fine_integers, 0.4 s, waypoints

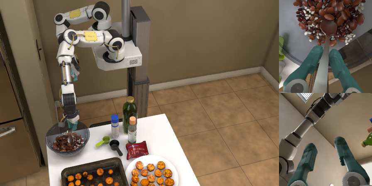R 311 211 217, 8 97 23, -45 24 -86, 30. L 364 522 134, 2 1 -100, 58 -81 0, 10. Camera 370 1631 1346, -23 -70 -67, -96 28 3
31059,21127,21722,-12900,3827,3413,3000,36354,52191,13354,-29880,-9544,-430,983

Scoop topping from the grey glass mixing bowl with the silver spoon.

31043,21140,21721,-12894,3822,3415,3000,37055,53075,13828,-29227,-7698,-2614,14
